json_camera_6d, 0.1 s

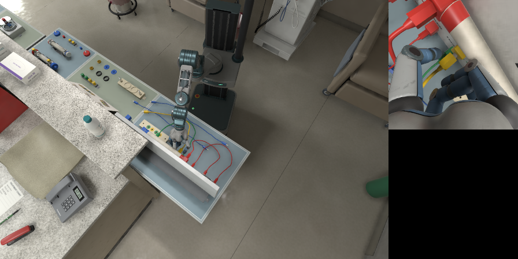R -98 116 1375, -9 79 61, -89 -33 30, 49, tips 0 -43 159, -17 0 125, 0 25 157, 23 0 95. Base. Camera 2247, -3 -41 -91
{"arm": {"position": [-0.098, 0.116, 1.375], "rotation": [-0.442, 0.512, -0.736, -0.892, -0.335, 0.303], "gripper": 0.049, "thumb": [0.000, -0.043, 0.159], "index": [-0.017, 0.000, 0.125], "middle": [0.000, 0.025, 0.157], "ring": [0.023, 0.000, 0.095]}, "base": [0.000, 0.000, 0.000]}

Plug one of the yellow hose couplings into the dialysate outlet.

{"arm": {"position": [-0.098, 0.117, 1.376], "rotation": [-0.444, 0.515, -0.733, -0.891, -0.335, 0.305], "gripper": 0.047, "thumb": [0.000, -0.039, 0.158], "index": [-0.020, 0.000, 0.121], "middle": [0.000, 0.026, 0.157], "ring": [0.023, 0.000, 0.099]}, "base": [0.000, 0.000, 0.000]}
